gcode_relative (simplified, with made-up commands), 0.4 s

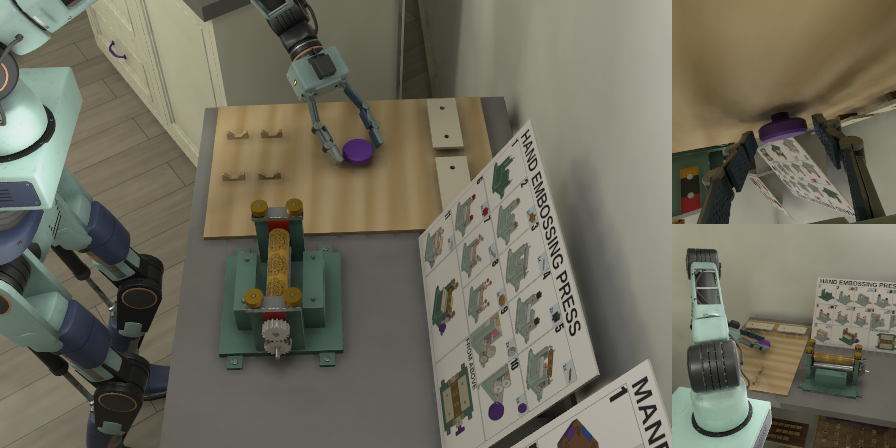R 595 93 40, 43 -75 -50, 87 50 0, 74. Base. Camera 575 -966 1046, -1 65 -76, 100 -2 -3

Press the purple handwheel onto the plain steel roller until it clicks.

G91 G1 X0.0 Y-0.3 Z-3.7
